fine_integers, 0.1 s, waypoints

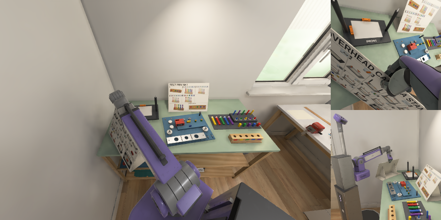R 552 -96 1066, 5 45 -89, -10 -89 -45, 0, tips 15 40 121, 23 54 121, 5 52 123, -8 29 69, -16 30 61. Base. Head -49 44. Camera 11 109 1667, 48 -54 -69, -75 -66 0
55184,-9638,106574,-26677,1569,-402,0,1514,4029,12064,2262,5361,12062,547,5223,12282,-789,2862,6871,-1604,2961,6062,0,0,0,-8472,7594

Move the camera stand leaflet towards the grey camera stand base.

55447,-7577,107645,-26696,1578,-328,0,1913,6450,10717,2126,4836,11841,491,3760,11458,-828,2891,6512,-1507,2990,6345,46,35,0,-8469,7594
